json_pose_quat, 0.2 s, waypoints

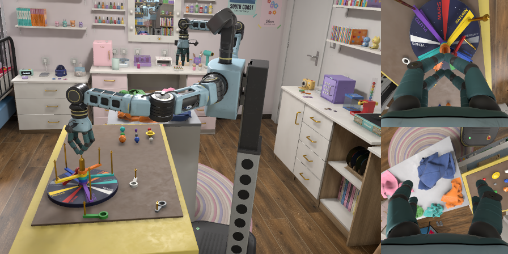R 354 -442 371, 0 0 -100, 0 100 0, 112, tips 19 -66 131, 19 66 131, -19 66 131, -19 -66 131. L 511 520 182, 1 -1 -100, 100 -1 1, 0, tips 18 5 131, 19 -7 131, -19 -6 131, -19 6 131. Base. Camera -134 1639 766, 18 -92 -36, -98 -22 5
{"right": {"position": [0.354, -0.442, 0.371], "rotation": [0.001, 0.000, 1.000, -0.001], "gripper": 0.112, "thumb": [0.019, -0.066, 0.131], "index": [0.019, 0.066, 0.131], "middle": [-0.019, 0.066, 0.131], "ring": [-0.019, -0.066, 0.131]}, "left": {"position": [0.511, 0.520, 0.182], "rotation": [0.004, 0.710, 0.704, 0.000], "gripper": 0.000, "thumb": [0.018, 0.005, 0.131], "index": [0.019, -0.007, 0.131], "middle": [-0.019, -0.006, 0.131], "ring": [-0.019, 0.006, 0.131]}, "base": [0.000, 0.000, 0.000]}

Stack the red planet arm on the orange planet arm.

{"left": {"position": [0.511, 0.519, 0.182], "rotation": [0.003, 0.705, 0.709, 0.003], "thumb": [0.018, 0.001, 0.130], "index": [0.019, -0.001, 0.129], "middle": [-0.019, 0.000, 0.129], "ring": [-0.019, 0.000, 0.129]}}
